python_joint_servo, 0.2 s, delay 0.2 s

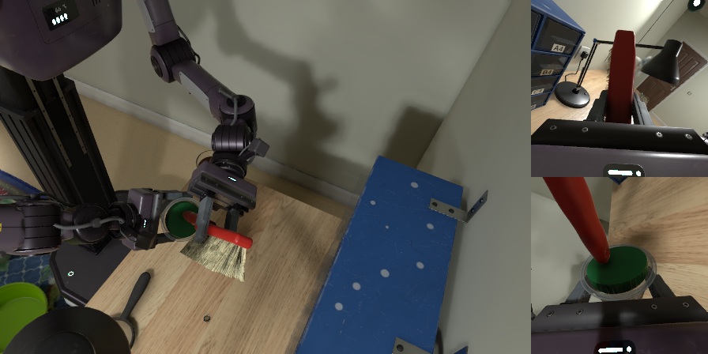R joints 48 71 -100 117 0 1 -69, 404 -103 867, 38 74 -56, 17 -65 -74, 77. L joints 17 -3 -27 83 -43 -7 -137, 543 -194 1018, 36 -93 -5, -77 -33 55, 36. Torso joints 783. Camera 718 -450 1546, -23 60 -77, 90 44 7
right.servo_j([0.830, 1.235, -1.741, 2.045, 0.009, 0.024, -1.210])
right.gripper.move(0.077)
left.servo_j([0.291, -0.056, -0.468, 1.455, -0.747, -0.119, -2.397])
left.gripper.move(0.036)
torso.move(0.783)

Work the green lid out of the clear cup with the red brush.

right.servo_j([0.827, 1.185, -1.716, 1.946, -0.063, 0.181, -1.017])
right.gripper.move(0.073)
left.servo_j([0.234, -0.072, -0.439, 1.495, -0.640, -0.160, -2.455])
left.gripper.move(0.026)
